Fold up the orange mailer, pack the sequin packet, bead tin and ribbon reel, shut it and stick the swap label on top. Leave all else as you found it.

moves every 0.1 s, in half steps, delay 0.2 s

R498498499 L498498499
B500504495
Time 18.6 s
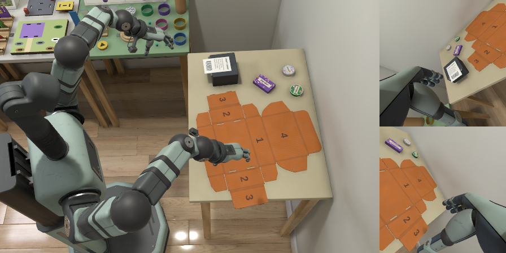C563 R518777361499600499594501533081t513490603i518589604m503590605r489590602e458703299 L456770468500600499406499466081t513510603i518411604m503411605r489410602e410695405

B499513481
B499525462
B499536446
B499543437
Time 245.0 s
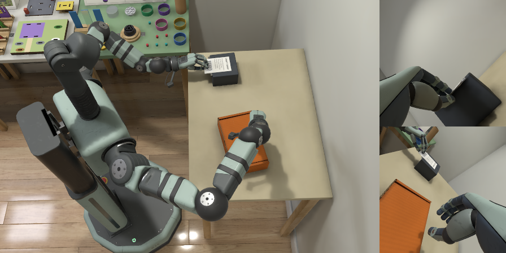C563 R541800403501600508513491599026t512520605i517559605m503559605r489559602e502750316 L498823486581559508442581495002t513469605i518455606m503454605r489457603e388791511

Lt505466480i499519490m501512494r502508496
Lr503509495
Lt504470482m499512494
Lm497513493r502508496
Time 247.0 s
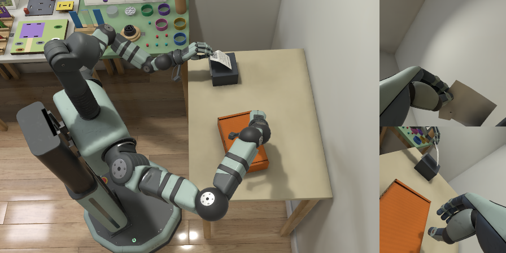C563 R541800403501600508513491599026t512520605i517559605m503559605r489559602e502750316 L505797485596527502473596499000t514465603i517457605m504458605r490462601e394792510

Lt499490496r500501499
L499498497500502500500
hold
hold
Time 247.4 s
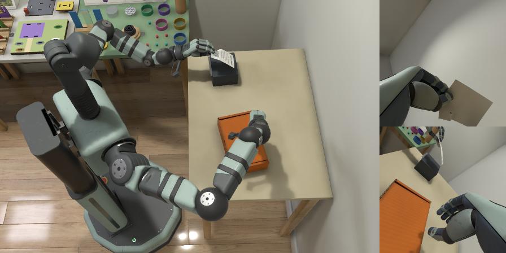C563 R541800403501600508513491599026t512520605i517559605m503559605r489559602e502750316 L506795484596528496472596501000t514465603i517457605m504458605r490462601e394789511

hold
hold
L496500500
hold
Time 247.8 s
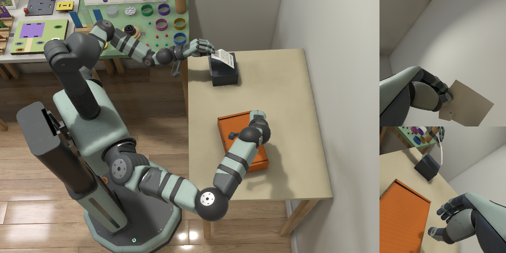C563 R541800403501600508513491599026t512520605i517559605m503559605r489559602e502750316 L506795484596527496473596501000t514465603i517457605m504458605r490462601e394789511

L496498500
hold
hold
hold
Lt498490496 B501499496
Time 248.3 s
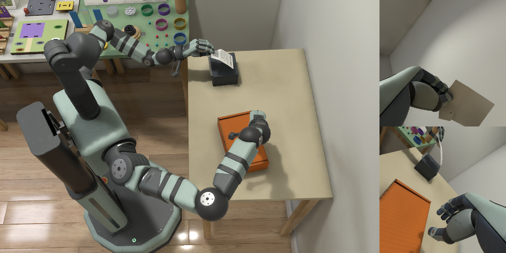C563 R541800403501600508513491599026t512520605i517559605m503559605r489559602e502750316 L505795484596527496473596501000t514465603i517457605m504458605r490462601e393789511

B505497482
B510494464
B515491448
B517489438
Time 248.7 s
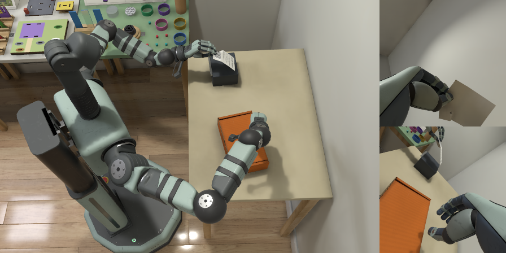C563 R544800394502600508520492598026t512520605i517559605m503559605r489559602e501750311 L514794477596527489473596503000t514465603i517457605m504458605r490462601e402789511

B518489435
B516490441
B513492453
B508495470
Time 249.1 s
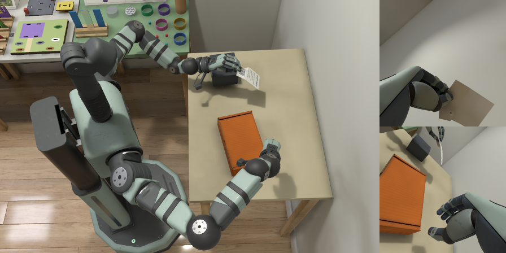C563 R553801367503600508537491593026t512520605i517559605m503559605r489559602e495750294 L538795453592528473474596508000t514465603i517457605m504458605r490462601e432789508

hold
hold
hold
L498500501t497491496r500502499
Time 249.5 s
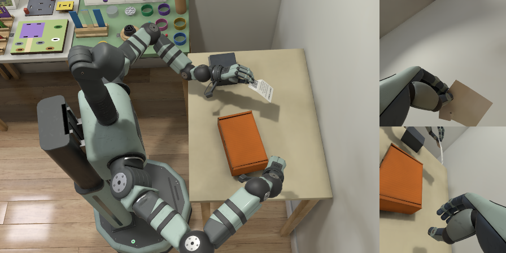C563 R553800361504600508540491591026t512520605i517559605m503559605r489559602e492750288 L541794449591527469474596508000t514465603i517457605m504458605r490462601e441789506

hold
hold
hold
hold
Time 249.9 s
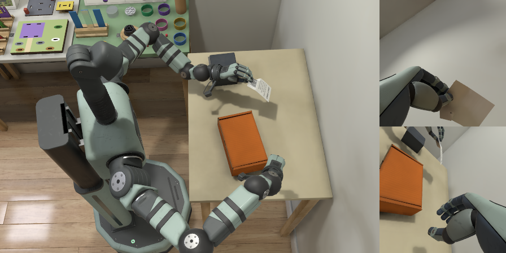C563 R553800361504600508540491591026t512520605i517559605m503559605r489559602e492750289 L541795449591527470474596509000t513466603i517457605m504458604r490463600e441789506

R474496509502490499500 L486498475500520500500
R456494517505478497500 L479498450502540501500
R445492520507472498500 L474498438501548502500
R449492519507474498500 L476498437501550502500
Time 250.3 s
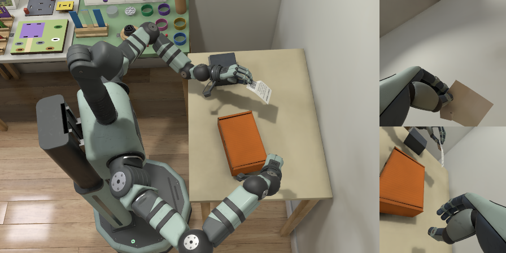C563 R548800364504599510531489595026t512520605i517559605m503559605r489559602e491751287 L538795442584528454476596514000t513466603i517457605m504458604r490463600e441788506

R465494513504484499500 L480502438501550502500
L485506437502550501500
R498500501502498501500 L488506438502550501500
R498500499 L490508439502548501500
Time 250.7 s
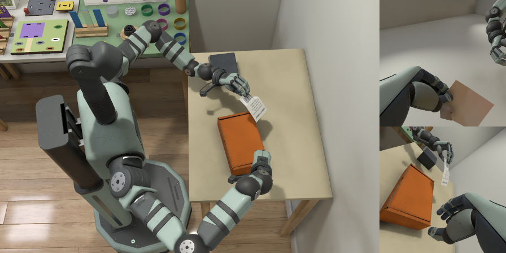C563 R542799366503599513521486597026t512520605i517559605m503559605r489559602e489751285 L534795430566529431480596521000t513466603i517457605m504458604r490463600e446786504

R499500498500500500500 L492510440502548501500
R498498499 L494512440500548500500
L497512439500550500500
L498512441502546501500
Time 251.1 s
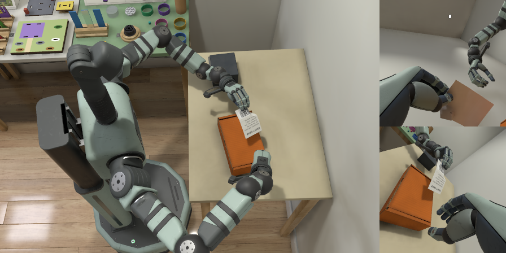C563 R542799366503599514521486597026t512520605i517559605m503559605r489559602e489752285 L532798416538530413488595528000t513466603i517457605m504458604r490463600e457788496

L497500503500500500500
hold
hold
Lt498490497r501502499
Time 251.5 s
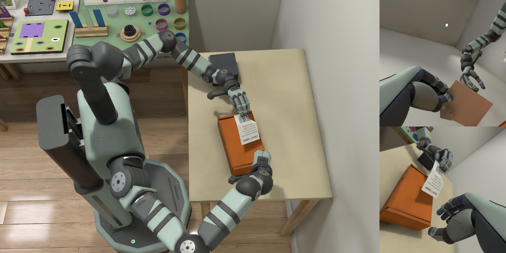C563 R542799366503599514521486597026t512520605i517559605m503559605r489559602e489752285 L532798414532530410490595528000t513466603i517457605m504458604r490463600e459789494

hold
R498500501 L498500499
R491510516496490501500 L499502487507508496500
R481522536491478502500 L499506473517518490500
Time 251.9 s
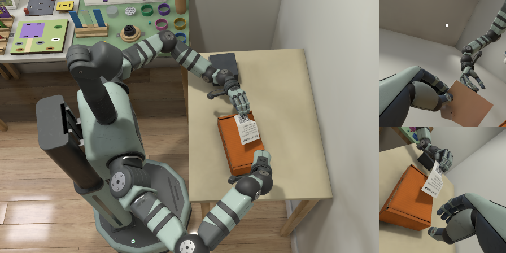C563 R542799366503599514521486597026t512520605i517559605m503559605r489559602e489752285 L532798414532530410490595528000t513466604i517457605m504458604r490464600e459789494

R478530550489470501500 L502506465523524486500
R475532551489468501500 L502508465523526486500
R480522534492478500500 L500514471520520489500
L497522480516512494500
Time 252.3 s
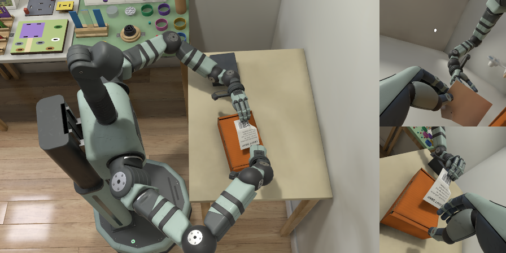C563 R538805374500600507503493600026t512520605i517559605m503559605r489559602e496749293 L532800408521540411503591542000t513466604i517457605m504458604r490464600e466785489

L495528496513506499500
L493532510510502501500
L493532519510500501500
R499500504 L493532523510500501500
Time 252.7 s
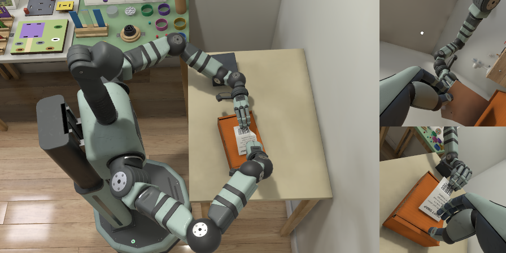C563 R537806375500600506499494600026t512520605i517559605m503559605r489559602e497748295 L532806406517548414508586550000t513466604i517457605m504458604r490464600e468784486

R493506531 L494530521512500501500
R483514566 L493530519513500504500
R481530574 L494520513510500503500
R483548560
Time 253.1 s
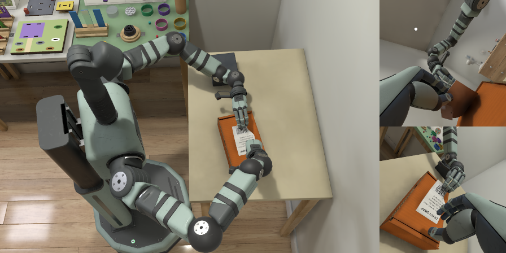C563 R535808384500600505499495600026t512520605i517559605m503559605r489559602e499748298 L531814411516557419506581558000t513466604i517457605m504458604r490464600e467782487

R491554533
R495550511500500500500e516528515 L499498498
R498538501e512526510
R498530501
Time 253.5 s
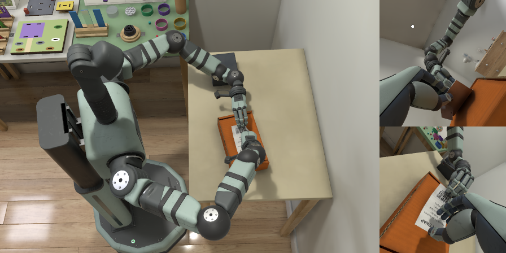C563 R534818390500600505499495600026t512520605i517559605m503559605r489559602e504752304 L531815411515557419506581559000t513466604i517457605m504458604r490464600e467782487

R498522501
R498518501
hold
hold
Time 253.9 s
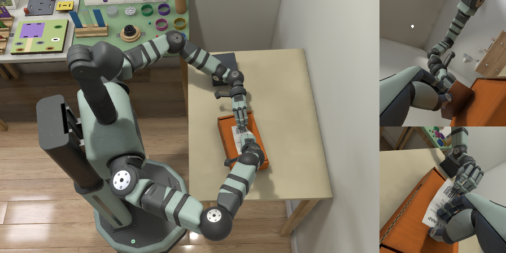C563 R534822391500600506499494600027t512519605i517559605m503559605r489559602e505754304 L531815411516557419506581559000t513466604i517457605m504458604r490464600e467782487

L498500501
Rt500501500
Rt500502500
hold
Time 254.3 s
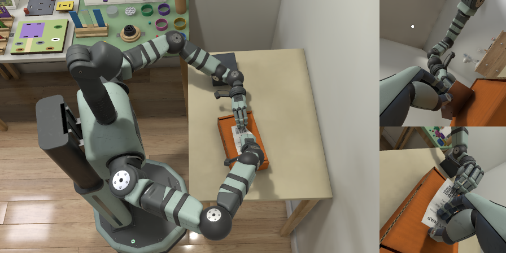C563 R534822391500600505499495600027t512519605i517559605m503559605r489559602e505754305 L531815411515557419506581558000t513466604i517457605m504458604r490464600e467782487

hold
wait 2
L502500501
Rt500502500
Rt501503500
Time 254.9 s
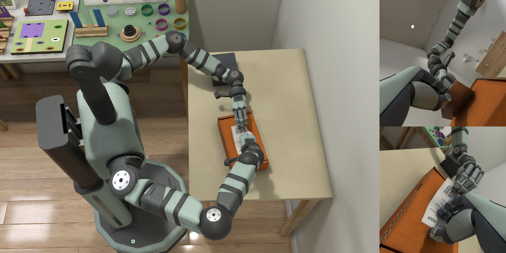C563 R534822390500600505499495600027t513519605i517559605m503559605r489559602e505754305 L531815411516557419506581559000t513466604i517457605m504458604r490464600e467782487

hold
hold
R496512499 L500492494514500502500t499494498i500506498m500503499r500500499
L499484487527500506500t500499500i500501500m500501500r500500499
